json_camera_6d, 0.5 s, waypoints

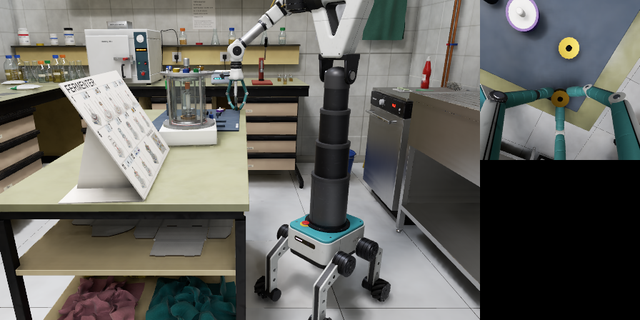R -17 -276 1904, 1 95 30, 7 -30 95, 23, tips 0 -17 199, 15 9 200, -16 9 199. Base. Camera 1157, 0 -95 -30
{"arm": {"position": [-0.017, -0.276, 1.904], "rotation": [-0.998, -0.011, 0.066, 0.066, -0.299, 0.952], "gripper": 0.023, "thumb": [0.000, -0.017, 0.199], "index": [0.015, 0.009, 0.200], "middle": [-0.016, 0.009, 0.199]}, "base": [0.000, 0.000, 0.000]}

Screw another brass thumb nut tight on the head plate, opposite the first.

{"arm": {"position": [-0.022, -0.281, 1.889], "rotation": [-1.000, -0.004, 0.023, 0.023, -0.303, 0.953], "gripper": 0.008, "thumb": [0.000, -0.006, 0.195], "index": [-0.001, -0.001, 0.193], "middle": [-0.002, 0.001, 0.193]}, "base": [0.000, 0.000, 0.000]}
